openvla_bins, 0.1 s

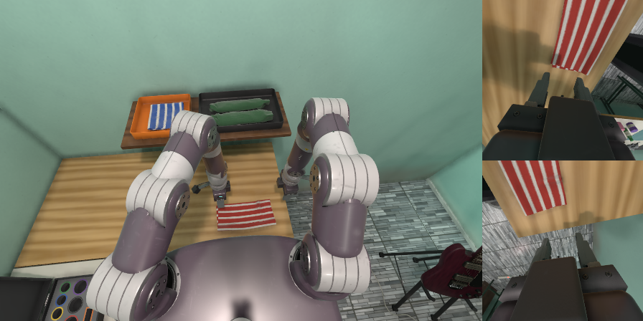R 189 135 914, 0 52 85, -10 -85 52, 50. L -92 168 912, -2 63 78, 18 77 -61, 50. Base. Head -6 56. Camera 1731, 0 -56 -83

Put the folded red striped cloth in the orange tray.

131 128 127 128 128 128 136 132 129 128 130 120 117 136 128 128 128 128 128
